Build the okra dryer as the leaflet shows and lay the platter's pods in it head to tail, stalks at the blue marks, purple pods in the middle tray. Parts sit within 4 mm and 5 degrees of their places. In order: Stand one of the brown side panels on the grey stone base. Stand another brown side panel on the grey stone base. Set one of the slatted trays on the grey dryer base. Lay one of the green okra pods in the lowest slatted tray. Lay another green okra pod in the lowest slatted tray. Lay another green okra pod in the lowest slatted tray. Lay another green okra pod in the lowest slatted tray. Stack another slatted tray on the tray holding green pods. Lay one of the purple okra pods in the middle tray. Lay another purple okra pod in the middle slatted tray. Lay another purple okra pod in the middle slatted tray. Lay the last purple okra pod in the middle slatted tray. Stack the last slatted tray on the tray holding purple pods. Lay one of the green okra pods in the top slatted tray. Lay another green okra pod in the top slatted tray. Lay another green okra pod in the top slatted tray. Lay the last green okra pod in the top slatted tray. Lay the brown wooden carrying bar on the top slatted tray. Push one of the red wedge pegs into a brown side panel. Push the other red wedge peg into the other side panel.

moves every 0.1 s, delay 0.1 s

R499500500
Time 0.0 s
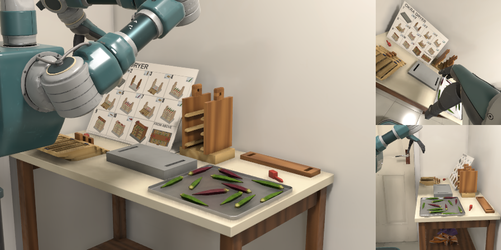C515 R435561639500600499568500573096t515488623i521606624m504606625r487607622l472604602e493514587

hold
Ri501500500r500489501l500498501
Ri502500500m501500500r500458494l502476507
Rm502500500r502437467l506446496
Rm502500500r503451448l507440468
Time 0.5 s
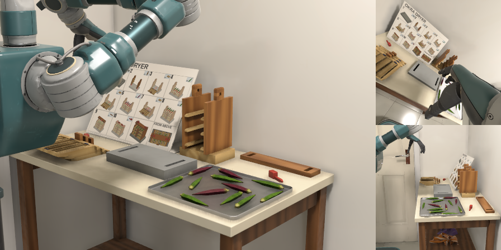C515 R435561639500600499568501573096t515488623i523605624m505606625r487575619l473587608e493514587

Ri501500500l505464455
Rl501490466
Rl500501485
Ri500498501r500501495
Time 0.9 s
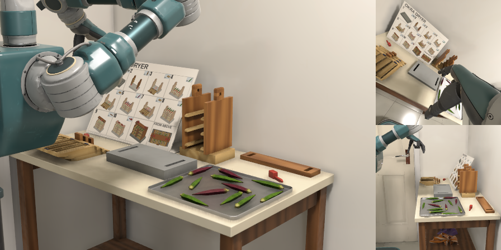C515 R435561639500600499568500573096t515488623i524605624m506606625r490539570l478538562e493514587

R509500506499494498500t500506501i500491501m500494500l500501497e506495490
R527501515496486495500t500511501i500486501m500488500e515496481
R545501524494478491500t500512501i500488500m500488500e525507478
R556501531494472489500t500513500i500490500m500488500e530518479
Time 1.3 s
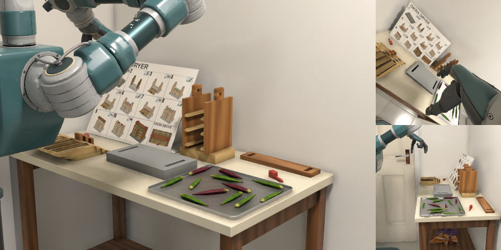C515 R445561645507600495554501584080t515498624i524591626m506595625r490540566l478539559e498514581

R560502534495468487500t500512500i500489500m500488500e531527482
R561502534497467486500t500513500i500489500m500488500
R561503533498468485500t500512500i500489500m500488500
R561503533500468485500t500511500i500489500m500488500
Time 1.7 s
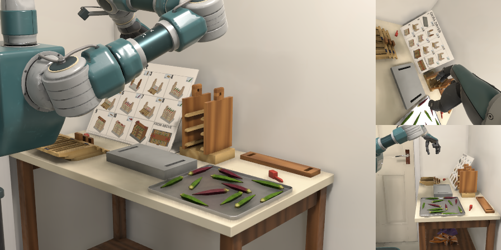C515 R472562659528596496511501599050t515514624i524578626m506580625r490540566l478539559e510524574

R560504533502467485500t500510500i500494500m500493500
R561504533503467485500t500502500i500496500m500495500e515523486
R561507532505468486500t500503500m500497500e513525489
R559511531506469487500i500497499m500498499e511530493
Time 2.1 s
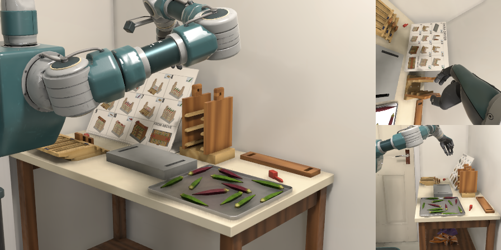C515 R499564673544588516465501594035t515521624i524571626m506571625r490540566l478539559e516533568

R556518529507470489500t500501500i500499500m500498500e508535499
R552523527508472490500t500504499i500498499m500497499e505538502
R544527522508476492500t500501500i500501500m500499500e502536506
R529528515506484494500
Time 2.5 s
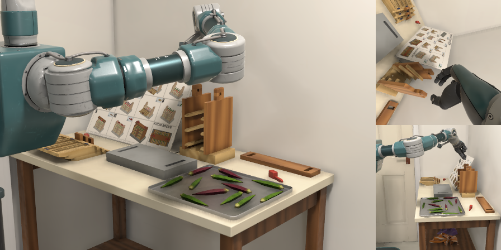C515 R521573685544579542431500573029t515524624i524569625m506569625r490540566l478539559e518548569

R514523508503491496500m500501501
R504512503
R500502501501499499500
hold
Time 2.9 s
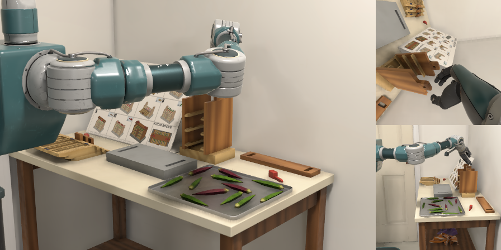C515 R525579687543577548426500567031t515523624i524570625m506570626r490540566l478539559e518553570

hold
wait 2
R497499499
R496499499
hold
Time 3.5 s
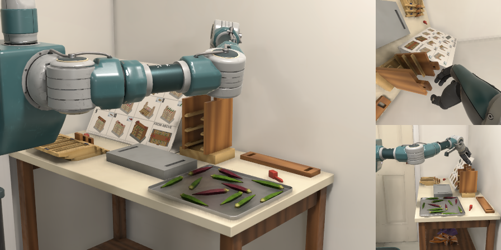C515 R525579687543576548426500567031t515523624i524570625m506570626r490540566l478539559e518553570

R498499500
hold
R498500500
R498512501
R498526502
R498531502
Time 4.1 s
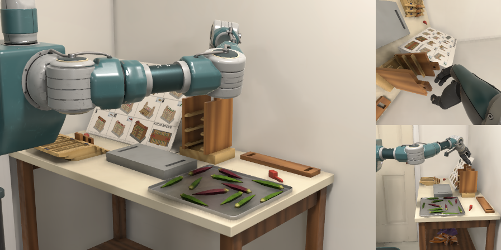C515 R525582688543577548426500567031t515523624i524570625m506570626r490540566l478539559e518556570

R499526501
R498516500
R498506499500500500500
hold
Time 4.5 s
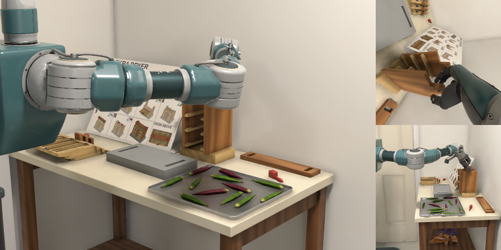C515 R525592688543577548426500567031t515523624i524570625m506570626r490540566l478539559e518560570

hold
Rt500504500i497496500m498496500
Rt501516499i498493500m498490498
Rt502516499i499493500m498490498
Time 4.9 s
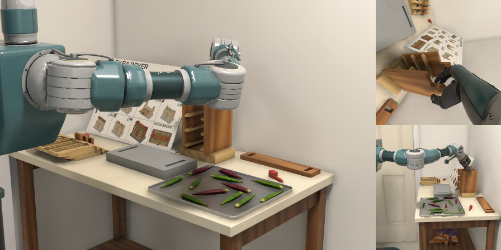C515 R525592688543577548426500567022t515529624i521566625m504565625r490540566l478539559e518560570

Rt502516498i500492499m500490497
Rt502511498i500491498m500490497
Rt502517496i499491498
Rt502522493i499491498
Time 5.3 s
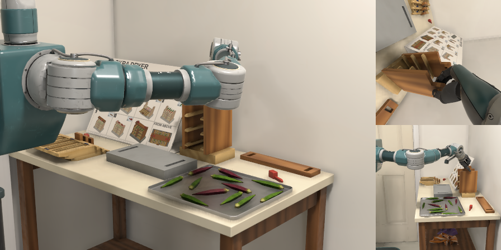C515 R525591688543577548426500567007t516537625i522560625m503559624r490540566l478539559e518560570

Rt502525490i499490497
Rt502526490m501491496
Rt502527489
Rt502528488
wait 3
R501493499
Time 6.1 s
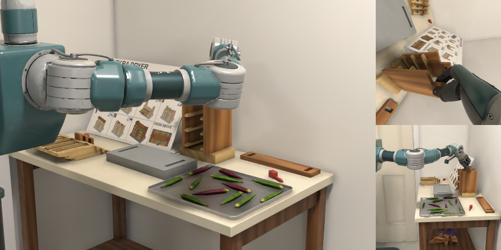C515 R525591688543577548426500567006t516540625i521561626m503562625r490540566l478539559e518560570

R502485497
R501476498500500500500
R498471497e501483501
R493467491502500501500
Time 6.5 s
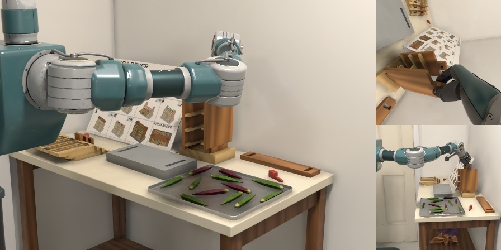C515 R526584687543577548425500567006t516541625i521562626m503561625r490540566l478539559e518555570

R488467481503501502500
R483471470505502504500
R478478462506502505500
R475486457507501505500
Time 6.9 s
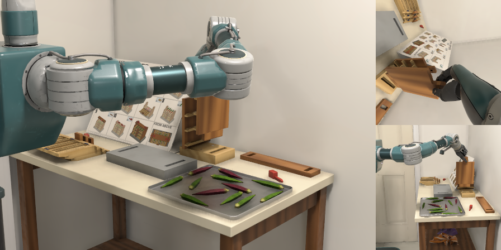C515 R519572676540576552427492568006t517541625i521563626m503561625r490540566l478539559e523552557

R474491456507501505500e511504451
R474496457507501505500e508504451
R473499457508500506500e505506452
R473506457508500506500
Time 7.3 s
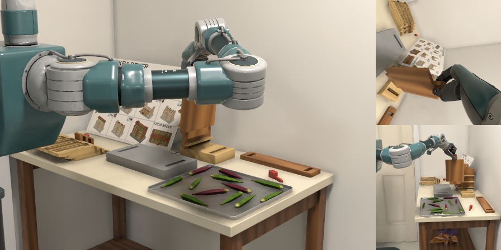C515 R510570660536573558429481568006t517541625i521563626m503562625r490540566l478539559e526553542

R474511459508500505500
R479518469506499504500
R486523480504499502500
R493522491
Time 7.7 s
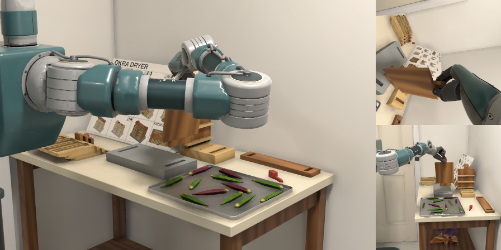C515 R500577645531568566430469565006t517541625i521563626m503562626r490540566l478539559e525559521

R496516497500500501500
R498507500
R498502500
hold
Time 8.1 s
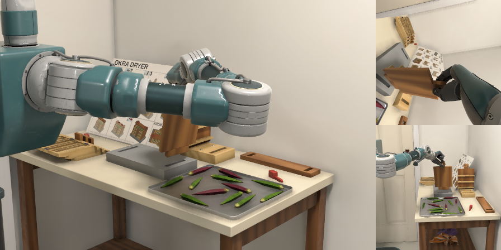C515 R500581644531568566430469565006t517541625i521563626m503562626r490540566l478539559e525561520

hold
hold
R498503499501497499500
R498506498503494499500
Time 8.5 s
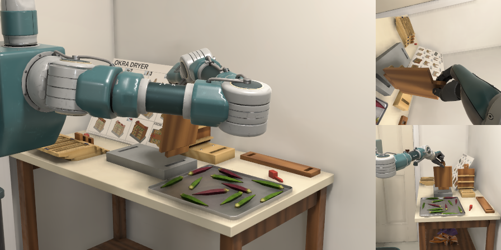C515 R500582644530568567429469563006t517541625i521563626m503562626r490540566l478539559e525561520

R498507498503493499500
R498507498503494499500
R498508499502495499500
R498509499502497500500
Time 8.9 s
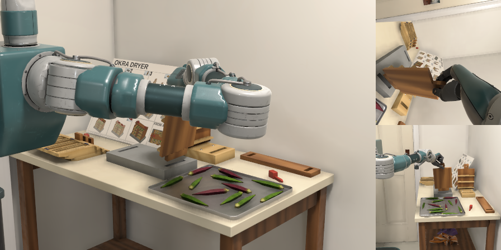C515 R500585643525565572423468556006t517541625i521563626m503562626r490540566l478539559e525563518

R498506500501498500500
R498503500
R498501499
R498501498
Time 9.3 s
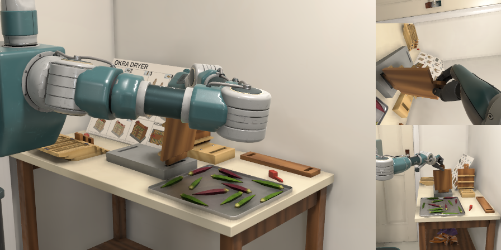C515 R500587643524564573422467554006t517541625i521563626m503562626r490540566l478539559e524564517

R498501496
R498501495
R498500493
R498500493
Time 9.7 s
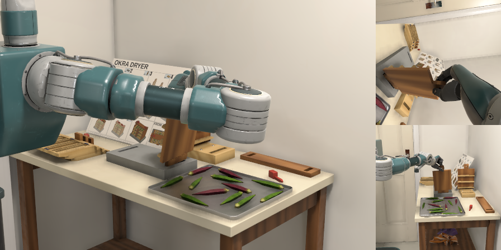C515 R500588641524564573422467554006t517541625i521563626m503562626r490540566l478539559e524564515

R497500497499500499500e500495498
R496501503497500498500
R494500508496500497500
R493500510496500497500
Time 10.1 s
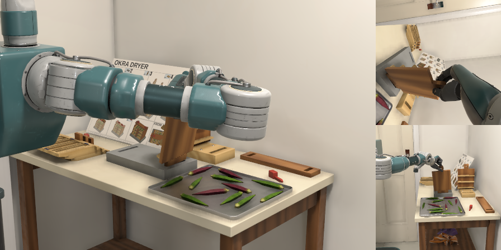C515 R499588642525566571422471555006t517541625i521563626m503562626r490540566l478539559e525562517

R494500506497500498500
hold
hold
R498501500
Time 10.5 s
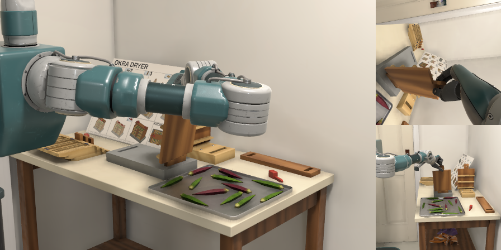C515 R498588643526568569421474556006t516541625i521563626m503562626r490540566l478539559e525562519

R497501502499500500500
R493501508496500498500
R488502514492500495500
R486503518490500493500
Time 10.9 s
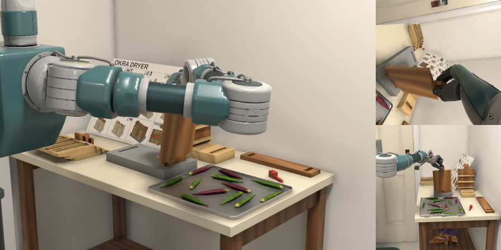C515 R497588646528570565421479557006t516541625i521563626m503562626r490540566l478539559e526560525

R486504519489500493500
R487506517490500494500
R488507515491500495500
R492507509495500496500
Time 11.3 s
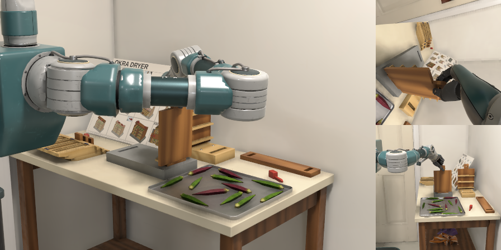C515 R492591653535576555419494559006t517541625i521563626m503562626r490540566l478539559e526558539

R496508503
R498507499
hold
hold
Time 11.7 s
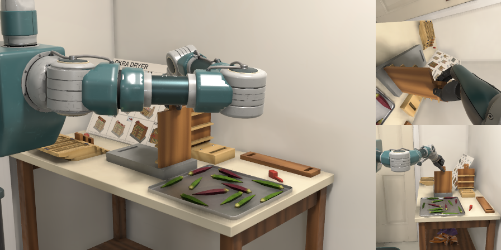C515 R492592654536576555419496559006t515541625i521563626m503562626r490540566l478539559e526558541

hold
Rt499502499i500493498m501494498
Rt501500500i500499500m500499500
Rt501500500i500501500m500501500
Rt501501499i500503500m499503500
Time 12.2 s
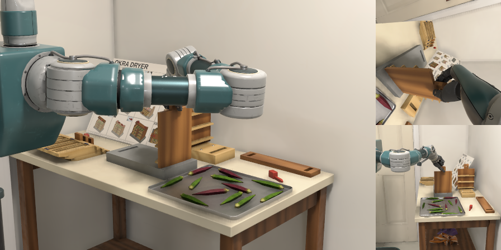C515 R492593654536576554419496559010t515538625i521563626m503562626r490540566l478539559e526558541

Rt500500499i500503500m500503500
Rt500498500i499503500m500503500
Rt500487500i500507500m501508500
Rt500485500i501507499m502509499
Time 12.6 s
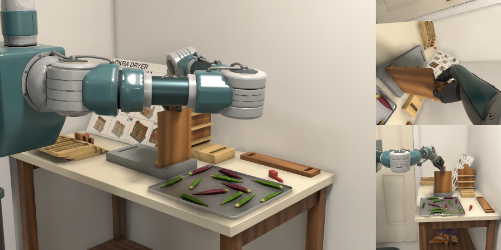C515 R492593654536576554419496559018t515535625i521568626m503568626r490540566l478539559e526558541

Ri502504499m502505499
Rt500495500i502499500m502500500
R499497500i502498500m501497500
R499483500i501498500
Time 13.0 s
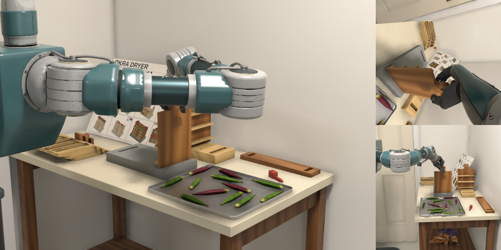C515 R492593654536576554419496559033t515524625i523571626m506572625r490540566l478539559e526558541

R499467501e501482503
R501458509
R504458520499502500500m501500500
R511465540499503500500
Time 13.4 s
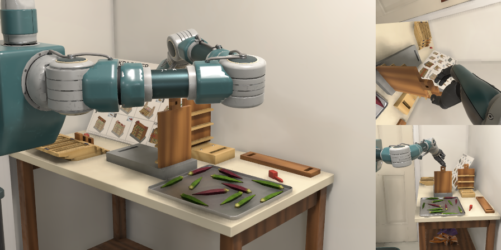C515 R493578657536576553420496560032t515524625i524570626m506570625r490540566l478539559e525551545

R516471556499504499500
R519482566499504498500e482488557
R520491568499504498500e477493558
R519503567499504498500e472501557
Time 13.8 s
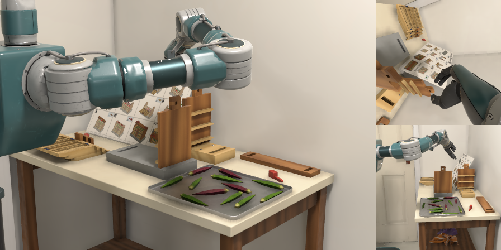C515 R502569683540577550423499564032t515523625i524570626m507570625r490540566l478539559e518546568

R517514561500503499500e470508554
R512524544500502499500
R508525525
R503517510501501499500
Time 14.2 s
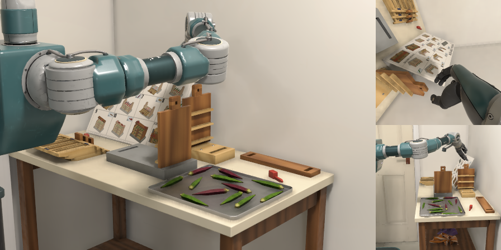C515 R508577703542577547425500566032t515523625i524570626m507570625r490540566l478539559e509549585

R501506502
hold
hold
R498516501500500499500
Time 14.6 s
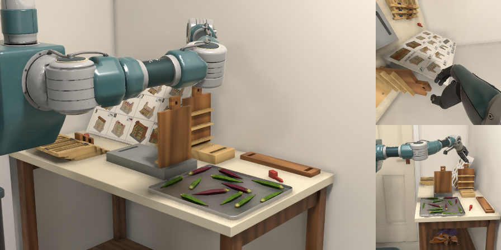C515 R508579703543577548425500567032t515523625i524570626m507570625r490540566l478539559e508550585

R499531501
R499535501
R499526500500501499500
R498514499
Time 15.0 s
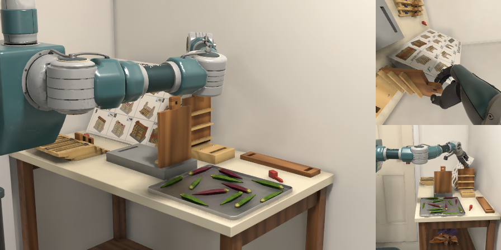C515 R509591704544577547426501567032t515523625i524570626m507570625r490540566l478539559e508557585

R498504499
hold
hold
Rt501509500i497493500m497493500
Rt502517499i498492500m497491499
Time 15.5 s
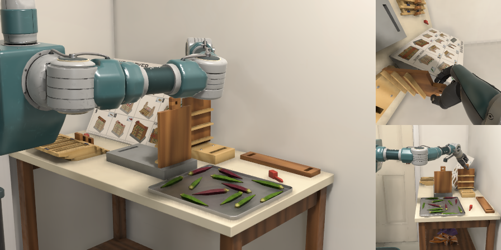C515 R508592703544576547426501567031t515524625i524570626m506570625r490540566l478539559e509558585

Rt502517498i499491499m498490498
Rt502513498i500490498m500490497
Rt501512497i499490497m501490497
Rt502518495i499489497m501490497
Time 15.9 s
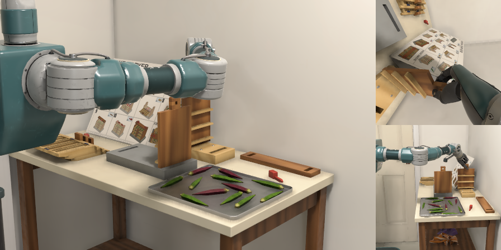C515 R508592703544576547426501567008t517537625i522560625m504560624r490540566l478539559e509558585

Rt502524491i499490496m501489495
Rt501526490
Rt501527489m500488494
hold
hold
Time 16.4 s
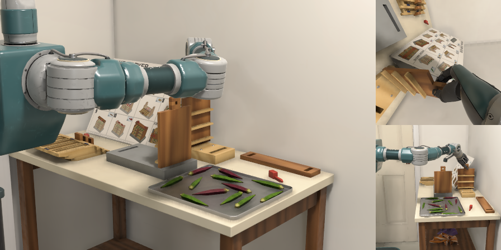C515 R508592703544576547426501567006t516539625i522560625m504560625r490540566l478539559e508557585

R500492499
R501484497
R501476497
R498472497
R493470493501500501500e503483495
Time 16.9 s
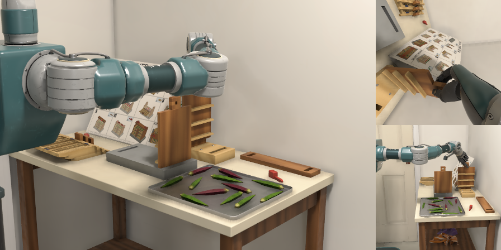C515 R509586703544576547426501567006t516539625i522561625m504560625r490540566l478539559e509554584

R486469487502501501500
R478473478503502502500
R471478472503503503500
R466484469504502503500
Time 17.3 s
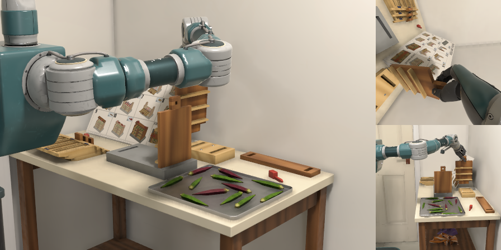C515 R503575696543576549427497569006t518540625i521562625m504559624r490540566l478539559e514547577

R463488470504502503500e511490478
R460492474505502504500
R457495479506501505500
R454500485507500505500
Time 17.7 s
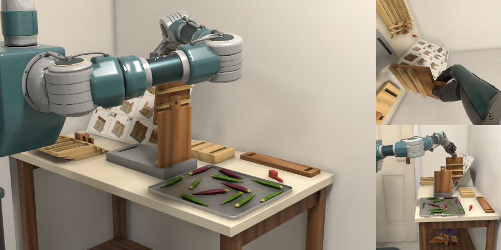C515 R490570686542575552429491570006t518540625i521562625m504559624r490540566l478539559e517544570

R453504489507499505500
R453510493508499506500
R456515495509498506500
R466520497507498504500
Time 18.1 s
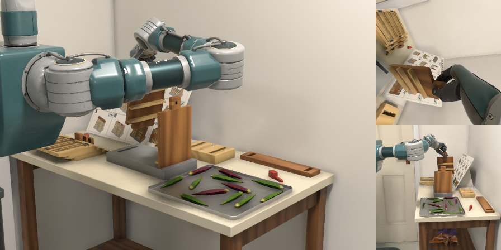C515 R468573681535571561430476568006t518540625i521562625m504559624r490540566l478539559e517554571

R478521498504499503500
R489519499502500501500
R495515499
R498508499
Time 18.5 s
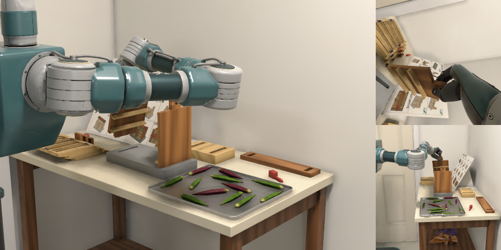C515 R461581680532568565430470565006t518540625i521562625m504559624r490540566l478539559e516563573

hold
hold
hold
hold
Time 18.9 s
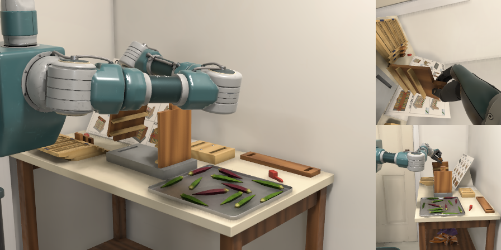C515 R460583680532568565430470565006t518540625i521562625m504560624r490540566l478539559e516563572

R501502500499496498500
R502504500497492496500
R502504500497491495500
R501504500497492495500
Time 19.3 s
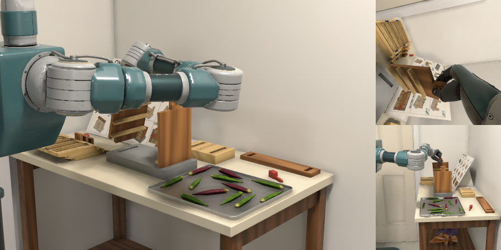C515 R461584680530569566425475561006t518540625i521562625m504560624r490540566l478539559e517559571

R500502500
R500500500
hold
hold
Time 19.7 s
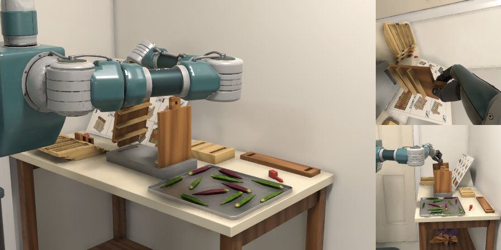C515 R462585680529569566421479557006t518540625i521562625m504559624r490540566l478539559e517556571

hold
R498503500499500499500
R497507501499499498500
R497506501499499499500
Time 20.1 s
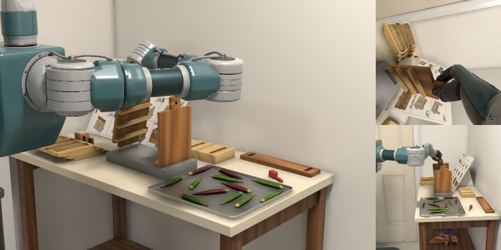C515 R462586680529570565421480557006t518540625i521562625m504559624r490540566l478539559e517557572

R498504500
hold
R499502498
R499501496
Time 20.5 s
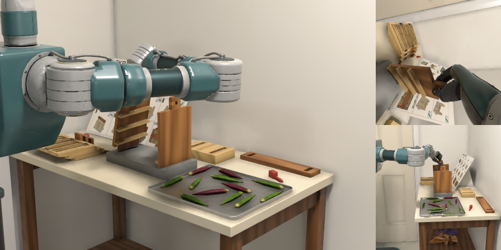C515 R462588681529570565420481557006t518540625i521562625m504559624r490540566l478539559e517557572

R499501494
R499500493
R499500493
R497501497499500499500
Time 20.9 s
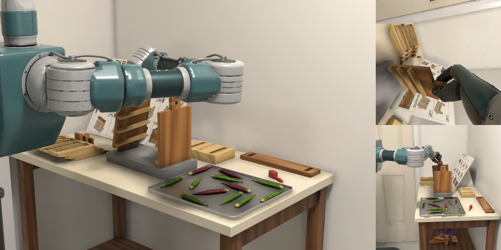C515 R462588678529570565420480557006t518540625i521562625m504559624r490540566l478539559e518558570

R496501502497500498500
R494501507496500497500e494486513
R494500509495500497500
R495500506497500498500
